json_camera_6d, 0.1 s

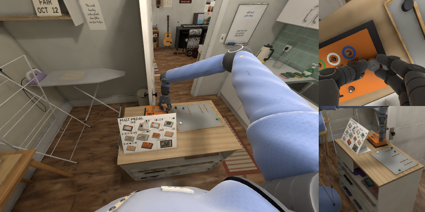R 51 34 1050, 1 69 73, 90 31 -30, 13, tips 0 -19 175, 15 18 177, -15 16 177. Base. Camera 870, 0 -68 -73
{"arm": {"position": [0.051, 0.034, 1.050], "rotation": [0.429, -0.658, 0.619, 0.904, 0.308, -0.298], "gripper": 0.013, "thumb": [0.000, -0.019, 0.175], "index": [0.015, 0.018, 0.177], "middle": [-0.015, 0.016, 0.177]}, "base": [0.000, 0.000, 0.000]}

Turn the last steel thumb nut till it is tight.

{"arm": {"position": [0.052, 0.034, 1.052], "rotation": [0.761, -0.474, 0.443, 0.649, 0.553, -0.523], "gripper": 0.000, "thumb": [0.000, -0.003, 0.168], "index": [0.015, 0.004, 0.172], "middle": [-0.015, 0.003, 0.172]}, "base": [0.000, 0.000, 0.000]}
